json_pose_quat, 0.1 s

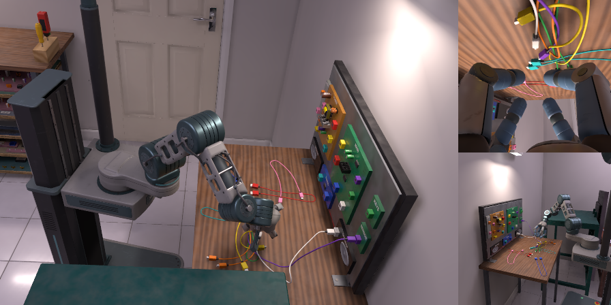R 569 -36 113, 8 64 -76, -67 60 44, 42, tips 0 -31 157, 30 0 157, 0 30 157, -30 0 157. Base. Camera 528 -918 1068, -9 78 -62, 98 18 9
{"arm": {"position": [0.569, -0.036, 0.113], "rotation": [0.156, -0.324, 0.882, 0.305], "gripper": 0.042, "thumb": [0.000, -0.031, 0.157], "index": [0.030, 0.000, 0.157], "middle": [0.000, 0.030, 0.157], "ring": [-0.030, 0.000, 0.157]}, "base": [0.000, 0.000, 0.000]}

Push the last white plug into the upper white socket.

{"arm": {"position": [0.569, -0.036, 0.104], "rotation": [0.156, -0.323, 0.882, 0.305], "gripper": 0.043}}
